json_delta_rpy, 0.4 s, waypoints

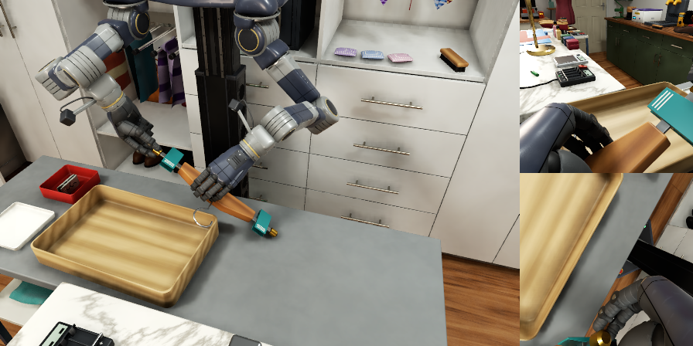R 481 79 220, -3 82 -57, -40 -53 -75, 13, tips 16 32 124, 24 61 125, 6 60 125, -10 43 56, -22 41 51. L 484 200 143, 2 -64 -77, -98 15 -14, 40, tips 16 -19 124, 21 -73 126, 5 -74 125, -12 -73 122, -27 -69 109. Base. Camera 1142 561 743, -75 -24 -61, -31 95 0

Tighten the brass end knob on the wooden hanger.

{"right": {"position": {"x": 0.1, "y": -1.5, "z": -0.8}, "rotation": {"roll": -3.2, "pitch": -25.3, "yaw": 18.5}, "grip": 0.25, "thumb": {"thumb_x": -0.3, "thumb_y": -5.5, "thumb_z": 0.1}, "index": {"index_x": -0.1, "index_y": 5.2, "index_z": 0.0}, "middle": {"middle_x": 0.0, "middle_y": 5.4, "middle_z": -0.1}, "ring": {"ring_x": 0.0, "ring_y": -1.5, "ring_z": 4.0}, "little": {"little_x": 0.0, "little_y": -1.0, "little_z": 3.0}}, "left": {"position": {"x": 0.0, "y": 0.6, "z": 0.3}, "rotation": {"roll": 0.1, "pitch": 0.0, "yaw": 0.1}, "grip": 0.26, "thumb": {"thumb_x": 1.4, "thumb_y": -40.0, "thumb_z": -14.0}, "index": {"index_x": -0.9, "index_y": 20.2, "index_z": -5.2}, "middle": {"middle_x": 0.2, "middle_y": 13.0, "middle_z": -4.0}, "ring": {"ring_x": 0.8, "ring_y": 5.3, "ring_z": -1.1}, "little": {"little_x": 0.4, "little_y": 1.0, "little_z": -0.1}}, "base": {"forward": -0.1, "left": 0.1, "turn_left": 0.0}}
